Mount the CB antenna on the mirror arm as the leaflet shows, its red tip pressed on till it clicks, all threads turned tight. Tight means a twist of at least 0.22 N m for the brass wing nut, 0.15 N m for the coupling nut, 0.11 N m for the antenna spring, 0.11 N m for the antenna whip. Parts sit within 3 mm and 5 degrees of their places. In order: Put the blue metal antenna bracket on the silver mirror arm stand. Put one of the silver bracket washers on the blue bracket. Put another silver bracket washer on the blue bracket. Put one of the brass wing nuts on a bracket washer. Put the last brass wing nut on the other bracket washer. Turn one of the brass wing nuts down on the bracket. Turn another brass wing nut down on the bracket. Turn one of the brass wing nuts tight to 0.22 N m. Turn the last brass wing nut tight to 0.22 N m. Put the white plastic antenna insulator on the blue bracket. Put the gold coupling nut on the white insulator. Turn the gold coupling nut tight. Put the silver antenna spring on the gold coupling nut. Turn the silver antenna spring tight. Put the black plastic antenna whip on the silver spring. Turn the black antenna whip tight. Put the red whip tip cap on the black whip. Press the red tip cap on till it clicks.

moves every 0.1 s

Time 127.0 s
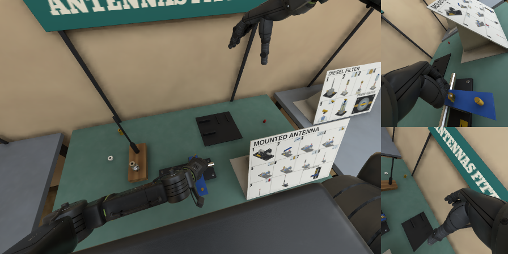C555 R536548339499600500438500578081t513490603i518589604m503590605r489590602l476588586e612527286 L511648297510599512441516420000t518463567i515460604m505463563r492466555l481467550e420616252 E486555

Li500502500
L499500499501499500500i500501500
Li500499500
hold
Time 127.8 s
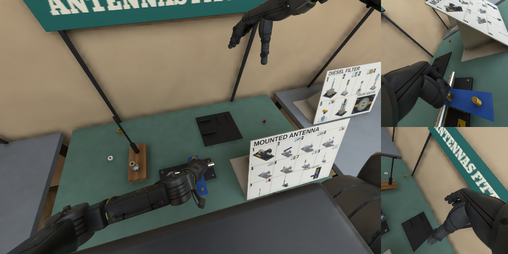C555 R536548339499600500438500578081t513490603i518589604m503590605r489590602l476588586e613527286 L512650296509599513443516420000t518463567i515462604m505463563r492466555l481467550e421617250 E486555

L500514499i500499500
L500510499i500499500
L499506498
L495501495i499498501
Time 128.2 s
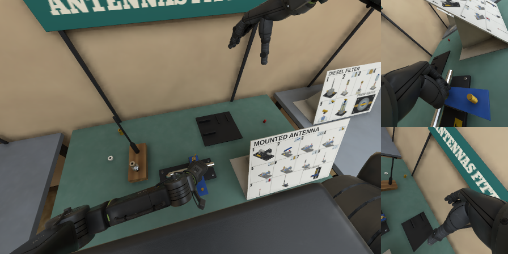C555 R536548339499600500438500578081t513490603i518589604m503590605r489590602l476588586e613527286 L512653296509599513443516420000t518463567i515462604m505463563r492466555l481467550e422618249 E486555

L491499491
L488498491i500499501
L486499493i500499500
L483499499i500499500
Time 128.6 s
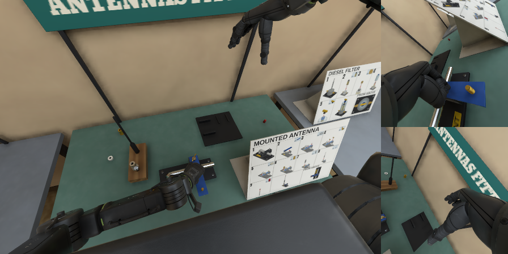C555 R536548339499600500437500578081t513490603i518589604m503590605r489590602l476588586e613527286 L508653294509599513443516420000t518463567i515461604m505463563r492466555l481467550e419618247 E486555

L482499502
L485500504
L486500505i500502499
L488500505
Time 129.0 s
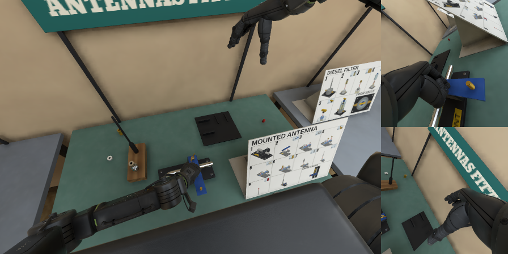C555 R535548340499600500438499578081t513490603i518589604m503590605r489590602l476588586e610527287 L504653295510599513442516420000t518463567i515457605m505463563r492466555l481467550e413616247 E486555

Li499503499
Li499505499
Li498504499
hold
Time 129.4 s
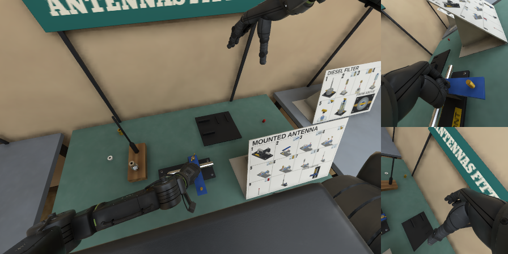C555 R535548339499600500437500578081t513490603i518589604m503590605r489590602l476588586e611527287 L505653294511599512442516420000t518463567i515457606m505463563r492466555l481467550e413616247 E486555

L495499505i499505498
L501499503i499505498
L506496501
L508492498i500505498
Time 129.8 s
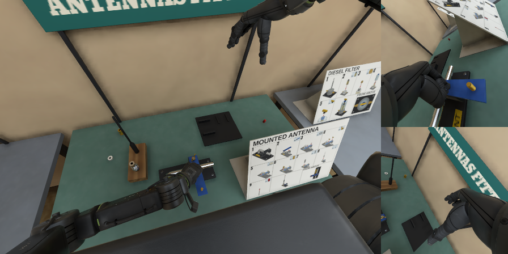C555 R535548339499600500437500578081t513490603i518589604m503590605r489590602l476588586e612527286 L507653294510599513443516420000t518463567i515461604m505463563r492466555l481467550e416617246 E486555

L508487497i500505498
L507484496
L504486507i499498501e503496514
L500491526
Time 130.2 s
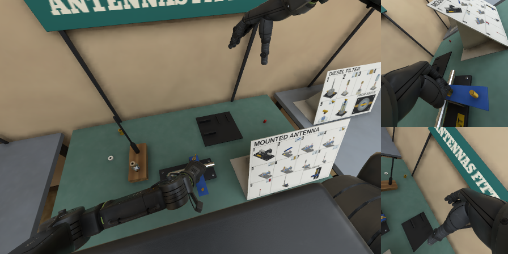C555 R536548339499600500438500578081t513490603i518589604m503590605r489590602l476588586e613527286 L509648295509599513443516420000t518463567i515463604m505463563r492466555l481467550e419618248 E486555

L495497544i499496502
L493499554
L493500548
L496500530500500500500
